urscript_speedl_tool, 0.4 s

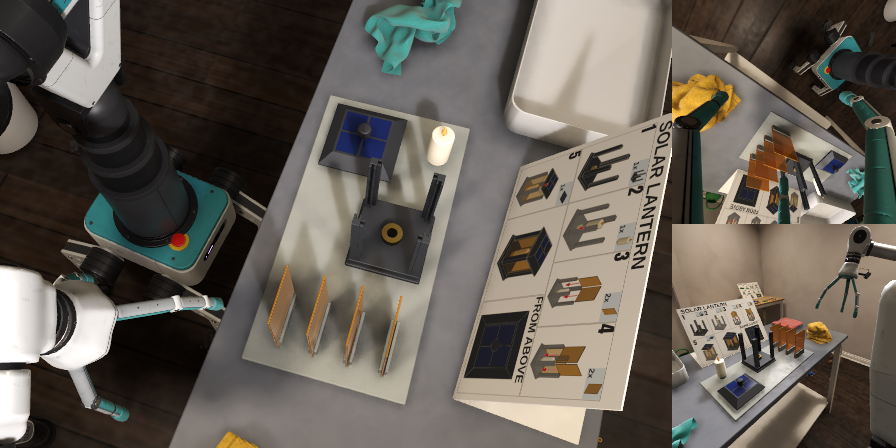R -228 781 195, 13 97 20, 18 -22 96, 175, tips 0 -96 200, 83 48 200, -83 48 200. Camera 1027, 1 92 39, 100 -1 0

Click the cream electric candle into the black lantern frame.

speedl(in_tool([-0.047, 0.052, 0.042, -0.23, -0.06, -0.56]), a=5)
rq_move(0)
set_thumb([0.000, 0.000, 0.000])
set_index([0.000, 0.000, 0.000])
set_middle([0.000, 0.000, 0.000])
